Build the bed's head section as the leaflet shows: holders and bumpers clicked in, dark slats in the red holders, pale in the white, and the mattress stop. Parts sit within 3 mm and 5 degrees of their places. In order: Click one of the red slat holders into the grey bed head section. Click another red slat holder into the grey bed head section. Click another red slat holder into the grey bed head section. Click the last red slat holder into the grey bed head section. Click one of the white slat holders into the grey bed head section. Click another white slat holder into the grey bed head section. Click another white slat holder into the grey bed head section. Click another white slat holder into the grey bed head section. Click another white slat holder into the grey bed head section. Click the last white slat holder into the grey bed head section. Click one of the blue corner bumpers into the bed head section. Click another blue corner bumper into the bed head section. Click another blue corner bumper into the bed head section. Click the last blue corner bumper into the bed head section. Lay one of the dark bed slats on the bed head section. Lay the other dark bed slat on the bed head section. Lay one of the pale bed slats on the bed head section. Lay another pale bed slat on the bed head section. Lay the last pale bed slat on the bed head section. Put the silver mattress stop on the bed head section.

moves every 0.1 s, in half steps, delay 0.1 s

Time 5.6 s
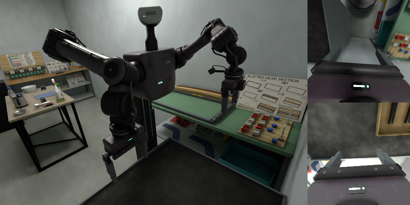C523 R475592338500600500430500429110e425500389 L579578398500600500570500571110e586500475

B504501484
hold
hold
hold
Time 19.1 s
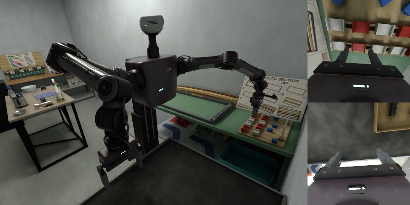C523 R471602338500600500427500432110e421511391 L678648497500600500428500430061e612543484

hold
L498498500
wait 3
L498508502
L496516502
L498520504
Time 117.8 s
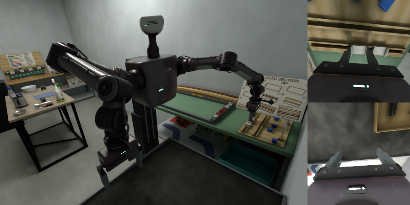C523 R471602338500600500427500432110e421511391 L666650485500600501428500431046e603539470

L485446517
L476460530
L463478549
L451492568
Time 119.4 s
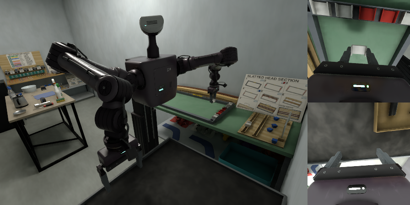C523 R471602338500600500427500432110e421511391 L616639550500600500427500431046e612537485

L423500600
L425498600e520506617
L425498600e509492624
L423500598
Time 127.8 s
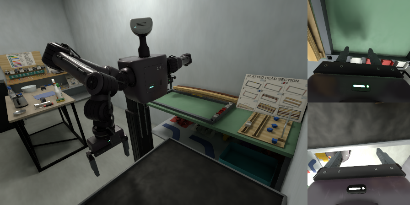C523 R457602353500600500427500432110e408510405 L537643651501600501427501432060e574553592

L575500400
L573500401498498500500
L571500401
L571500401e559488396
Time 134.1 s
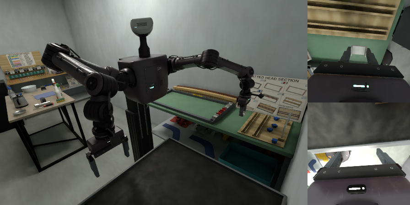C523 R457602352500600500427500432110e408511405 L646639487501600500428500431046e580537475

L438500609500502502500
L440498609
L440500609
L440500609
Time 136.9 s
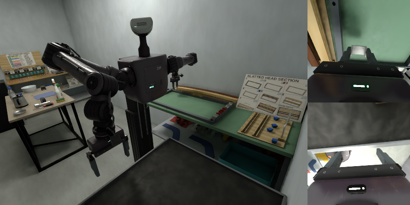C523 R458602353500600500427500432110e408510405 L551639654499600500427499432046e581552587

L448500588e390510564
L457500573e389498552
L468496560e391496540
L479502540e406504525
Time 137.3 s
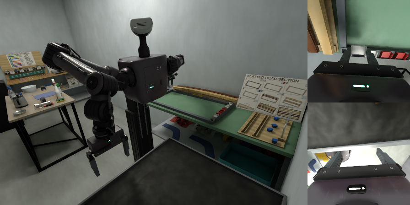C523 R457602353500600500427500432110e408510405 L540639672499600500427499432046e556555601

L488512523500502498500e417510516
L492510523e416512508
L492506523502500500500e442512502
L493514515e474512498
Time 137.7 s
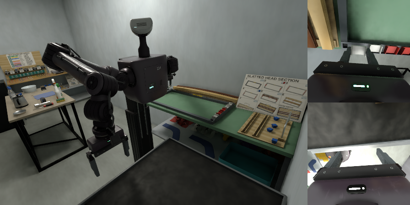C523 R457602353500600500427500432110e408511405 L537641678500600500426500432046e536557605

L498522504
L502518500
L504510500
hold
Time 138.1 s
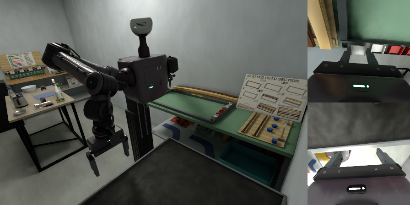C523 R457602353500600500427500432110e408510405 L536645679500600500426500432046e532560605

hold
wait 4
L500500498
hold
hold
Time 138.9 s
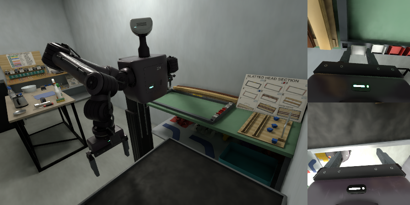C523 R457602353500600500427500432110e408510405 L536645679500600500426500432046e533560605

hold
L498508498
L496516498
L498516500
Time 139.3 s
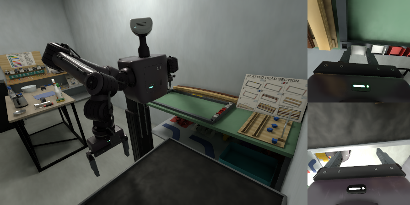C523 R457602353500600500427500432110e408510405 L536646678500600500426500432046e533560605

L500512500
L500514500
L500516500e506502500
L500520498
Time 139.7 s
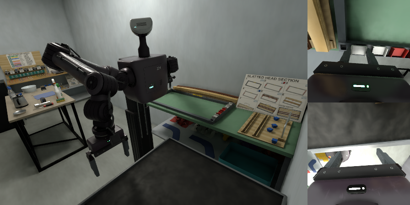C523 R457602353500600500427500432110e408510405 L536649679500600500426500432046e532562605

L500524498
L502524498
L502520500
L502506500
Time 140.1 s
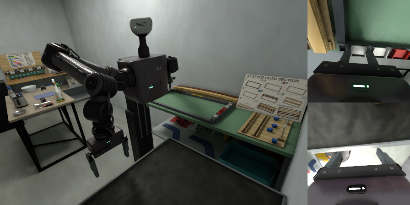C523 R457602352500600500427500432110e408510405 L536651679499600501427500432046e532563604

L502496498
L502494498
L502494498500500500500
hold
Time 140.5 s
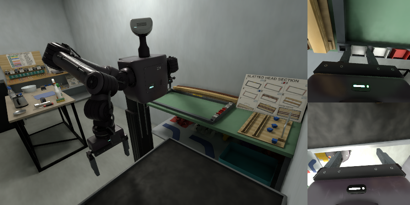C523 R457602353500600500427500432110e408510405 L536651679500600500427500432046e533562605

hold
L500498498500500500500
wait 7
L500498498500500500511
hold
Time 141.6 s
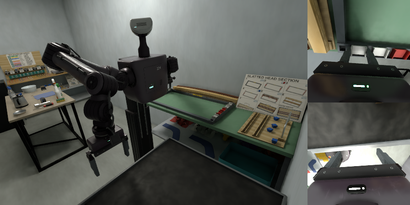C523 R457602353500600500427500432110e408510405 L536651679499600500427500432046e533562605

hold
hold
hold
hold
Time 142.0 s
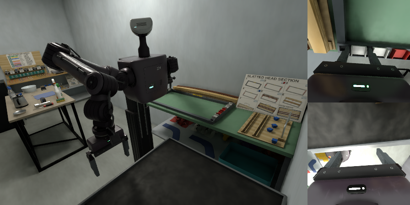C523 R457602353500600500427500432110e408510405 L536651678499600501427500432057e533562605

hold
L500492500
L500478500
L504468498500500498500
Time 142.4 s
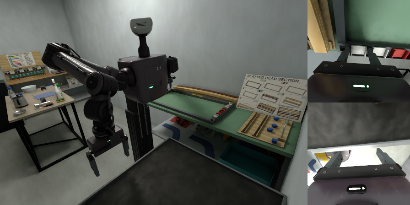C523 R457602353500600500427500432110e408510405 L536650678499600500427500432057e533561605

L507464491500500498482
L516472477500498498500
L529486460500496498500
L544494441498494498500
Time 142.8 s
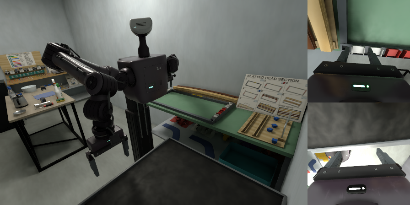C523 R457602353500600500427500432110e408510405 L539644675501600500427501431057e542555604

L557496422498494498500
L566498407498492496500
L571500395496490496500
L572500393496490496500
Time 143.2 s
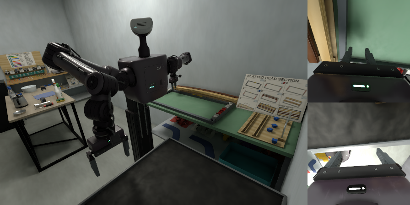C523 R458602353500600500427500432110e408510405 L555643654504600499432502427039e577551590

L574500392496490494500
L574502392496490494500
L574502392496490496500e571498405
Re500500500 L575500394496490496500e557470406
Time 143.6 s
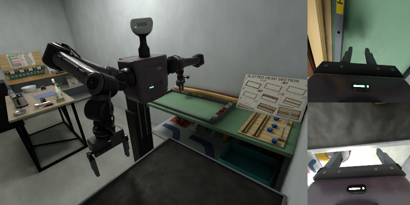C523 R458602353500600500427500432110e408510405 L569643633508600498437503422039e592554575

Re500500500 L577498396496490494500e546450408
L575498396496490494500e535452407
L575498394498490494500
L575500394498490494500
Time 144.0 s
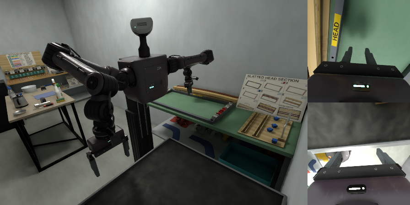C523 R457602353500600500427500432110e408510405 L587643609512599496444504417039e602546553

L575500394496490496500
L575500394496490496500
L575500396498490494500
L577500396498490494500
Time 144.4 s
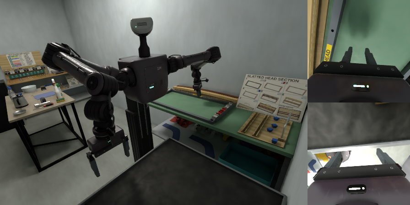C523 R458602353500600500427500432110e408510405 L604643585516599496451504413039e605539530

L575498396496492494500
L575498396496492494500
L575500396498490494500
L577500394498490494500
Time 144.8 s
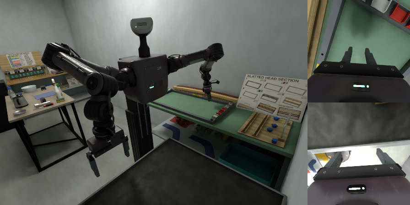C523 R457602353500600500427500432110e408510405 L621643562520598495457504410039e601532509

L577498396498490496500
L577498396498490496500e466482448
L577498396498490494500
L575498398498490494500
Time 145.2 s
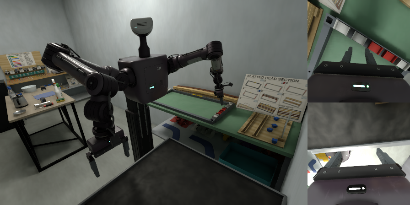C523 R457602353500600500427500432110e408510405 L639643538524597495464504407039e593528495

L577498396496490494500
L577500396496490494500
L577500396498490494500e491508483
L577498398498490494500e495520482
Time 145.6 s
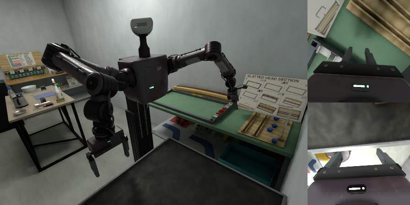C523 R457602353500600500427500432110e408511405 L656643514528596495472503404039e588528487

L577496398498490494500e496540476
L575498396498490494500e498556476
L575498396496490494500e505560488
L575498400496492494500e512568499
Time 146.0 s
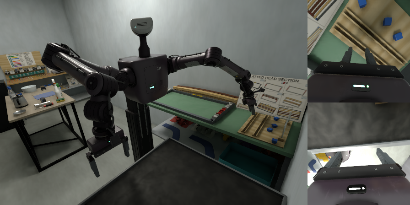C523 R457602352500600500427500432110e408510405 L675643487533594495481502402039e588539483

L571500405498492494500e526566522
L562504417498492494500e533564536
L553502434498494494500e538570549
L537510453498496496500
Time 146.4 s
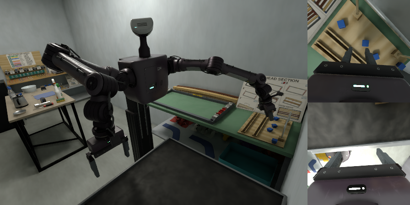C523 R457602352500600500427500432110e408511405 L688644469536593496486501401039e592549486

L520522474
L511520491498498498500
L504514502
L498508504
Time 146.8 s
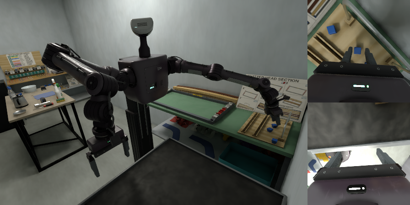C523 R457602353500600500427500432110e408511405 L693648463537593496488501401039e598563498

hold
hold
hold
hold
hold
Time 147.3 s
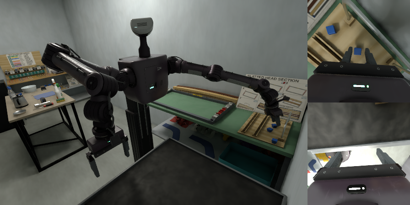C523 R457602353500600500427500432110e408511405 L693649463537593496488500401039e598565499

L494504506
L492512507
L492516507
L492514505500500500461
L494508504
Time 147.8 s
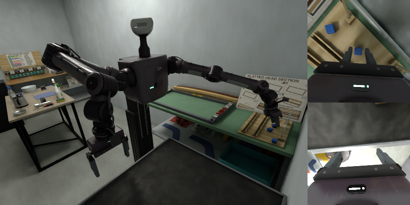C523 R457602353500600500427500432110e408511405 L693652464537593496488500401039e598567500

hold
L494498504
hold
hold
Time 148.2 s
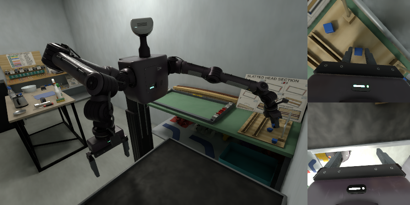C523 R457602353500600500427500432110e408511405 L693653464537593496488501401025e598568501

hold
hold
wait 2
L494486502
L494470502
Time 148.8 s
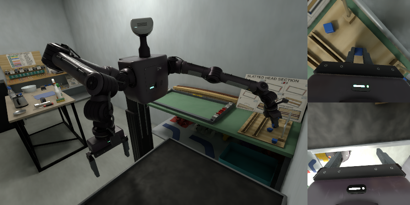C523 R457602353500600500427500432110e408511405 L693653464537593496488501401024e598568501

L490450505
L487440513
L476444528500498500500
L465460547500494500500e464432442
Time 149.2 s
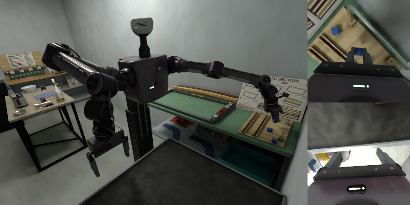C523 R457602353500600500427500432110e408511405 L692643466537593496488500401024e596557493

L455478569500492500500e460446447
L442494588502490502500e461464455
L433500605502488502500e463470463
L428500613500486502500
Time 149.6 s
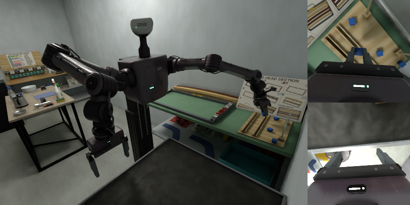C523 R457602352500600500427500432110e408511405 L681638481538592498494500400024e587544480

L424502618500486502500
L426500618502488500500
L426502618502488500500
L424502616500486502500
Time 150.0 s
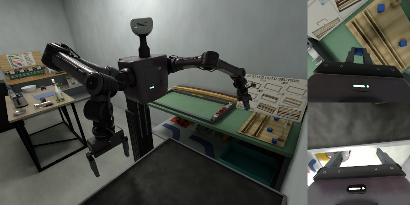C523 R457602353500600500427500432110e408510405 L665638507538592502504501400024e580539475

L424502616500486502500
L426500618500488502500e519494519
L426500616500488502500e528496528
L428500615500486500500e533502534
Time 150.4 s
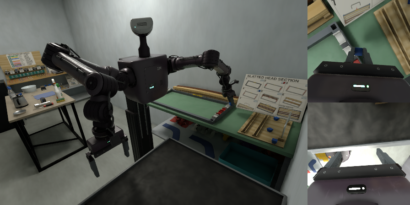C523 R457602352500600500427500432110e408510405 L648638532537593506514501401024e582538476

L426502616500486500500e537506539
L426500616500488500500
L426500614500488500500
L426500616500488502500
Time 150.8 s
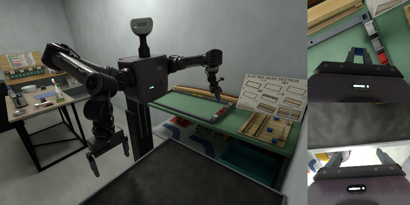C523 R457602353500600500427500432110e408510405 L632638558537593509524500403024e590538486

L426500616500488502500
L426500614500486500500
L426500614500486500500
L424500614500488500500
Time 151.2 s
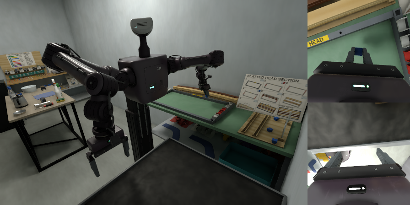C523 R457602353500600500427500432110e408510405 L615638583535593513534501406024e601542505

L424500616500488500500
L426498616500488500500e506498634
L426498614500488500500e492490635
L424500612500486500500
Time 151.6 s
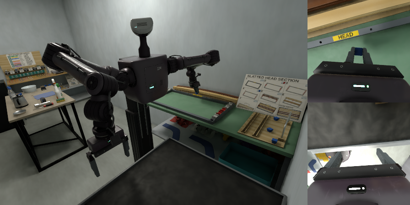C523 R458602353500600500427500432110e408510405 L597638612533593516543501410024e605544541

L422500614500486500500
L424498614500488500500
L424498614502488500500
L424500612502486498500
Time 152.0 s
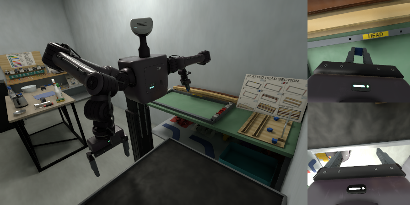C523 R457602353500600500427500432110e408510405 L583638634531593519551500414024e599547561

L424498614502486498500
L424498614500488500500
L424498612500488500500
L426498612502486500500
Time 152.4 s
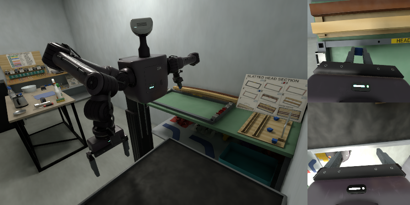C523 R457602353500600500427500432110e408510405 L566638659530593522559500419024e585552583

L430498607502488500500
L437498597502490500500e394506560
L447502578502490500500
L462504559502492500500
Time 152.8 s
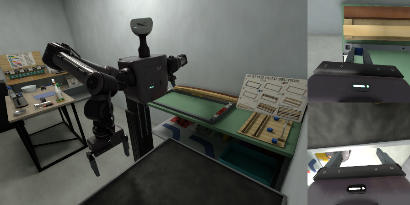C523 R457602353500600500427500432110e409510405 L551638682527593524566500425024e562555599

L480516535502496498500
L491524519
L496524506
L500516502
